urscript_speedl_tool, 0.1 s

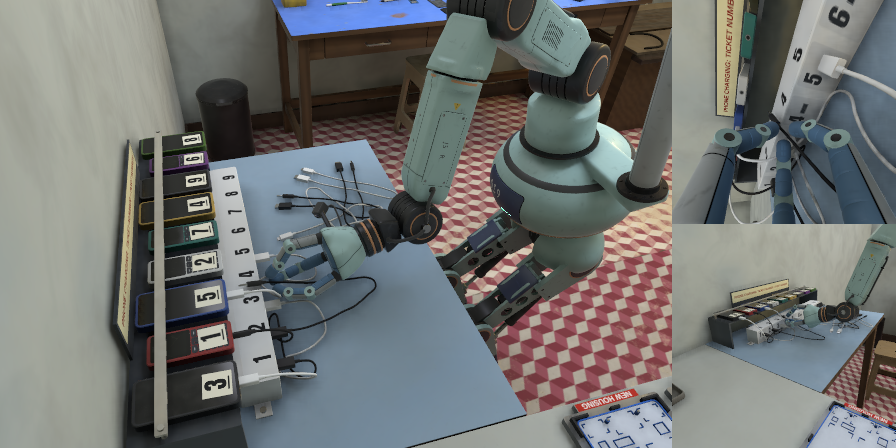R -97 614 558, -91 24 -34, 31 94 -16, 14, tips 0 -15 146, 13 7 147, -13 7 146. Base. Camera 672, 0 66 75, 100 0 0

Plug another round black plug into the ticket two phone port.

speedl(in_tool([0.001, -0.015, 0.035, 0.08, -0.09, -0.02]), a=5)
rq_move(229)
set_thumb([0.000, 0.000, 0.000])
set_index([0.000, 0.000, 0.000])
set_middle([0.000, 0.000, 0.000])
set_base([0.000, 0.000, 0.00])
